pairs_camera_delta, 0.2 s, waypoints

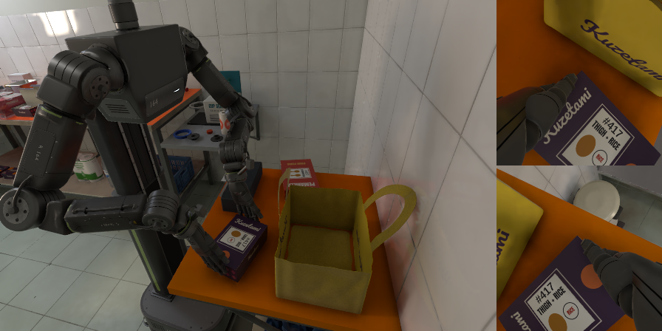R -61 190 700, 63 -2 78, 9 99 -5, 25, tips 46 87 63, 22 121 81, 4 129 85, -15 122 81, -33 103 72. L -27 159 745, -27 85 -46, -58 -52 -63, 26, tips 46 -87 62, 22 -121 81, 3 -130 84, -15 -121 82, -33 -103 72. Base. Camera 622, -8 -84 -53

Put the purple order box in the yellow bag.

R: position x=-1 y=-31 z=-16 rotation rx=+0.5 ry=+0.0 rz=-0.4 grip=-3 thumb thumb_x=+0 thumb_y=+0 thumb_z=+0 index index_x=+0 index_y=-1 index_z=+0 middle middle_x=+0 middle_y=+0 middle_z=+0 ring ring_x=+0 ring_y=+0 ring_z=+0 little little_x=+0 little_y=+0 little_z=-1 | L: position x=-5 y=-28 z=-20 rotation rx=-0.6 ry=+0.0 rz=+0.3 grip=-1 thumb thumb_x=+0 thumb_y=+0 thumb_z=+0 index index_x=+0 index_y=+0 index_z=-1 middle middle_x=+0 middle_y=-1 middle_z=+0 ring ring_x=+0 ring_y=+0 ring_z=+0 little little_x=+0 little_y=-1 little_z=+0 | base forward=+0 left=+0 turn_left=+0.0
